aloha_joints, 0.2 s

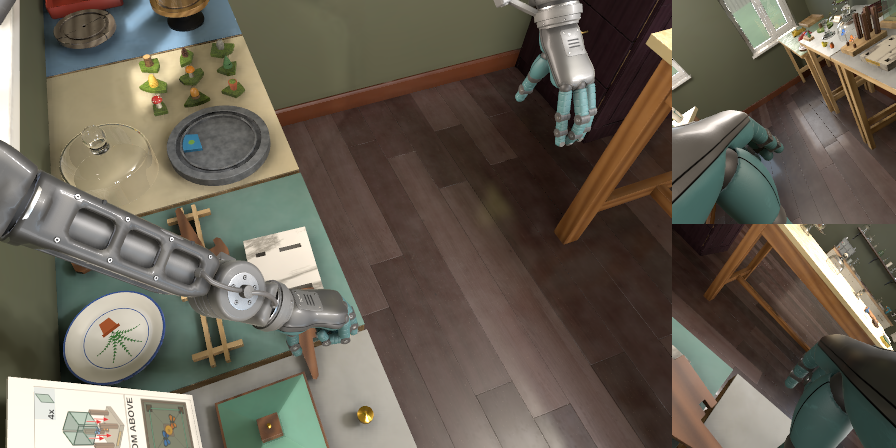R joints -14 76 -42 98 -10 2 46, 335 -419 112, 18 -12 -98, 70 72 4, 52, tips 15 1 125, 15 93 125, 6 44 74, -10 40 66. L joints 19 15 -34 99 32 -65 -6, 516 19 268, 0 -10 -100, -72 69 -7, 96, tips 15 12 123, 21 -106 124, 4 -106 125, -13 -107 122. Torso joints 751. Base. Camera 481 -668 837, -25 51 -82, 90 43 -1
[0.324, 0.269, -0.601, 1.723, 0.558, -1.129, -0.108, 1.00, 0.015, 0.012, 0.123, 0.021, -0.106, 0.124, 0.004, -0.106, 0.125, -0.013, -0.107, 0.122, -0.237, 1.325, -0.740, 1.715, -0.174, 0.032, 0.800, 0.54, 0.015, 0.001, 0.125, 0.015, 0.093, 0.125, 0.006, 0.044, 0.074, -0.010, 0.040, 0.066, 0.751, 0.000, 0.000, 0.000]

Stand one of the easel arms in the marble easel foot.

[0.324, 0.269, -0.601, 1.723, 0.558, -1.129, -0.108, 1.00, 0.015, 0.012, 0.123, 0.021, -0.106, 0.124, 0.004, -0.106, 0.125, -0.013, -0.107, 0.122, 0.018, 1.356, -1.035, 1.660, -0.169, 0.181, 0.961, 0.54, 0.015, 0.002, 0.125, 0.015, 0.093, 0.125, 0.006, 0.044, 0.074, -0.010, 0.040, 0.066, 0.751, 0.000, 0.000, 0.000]
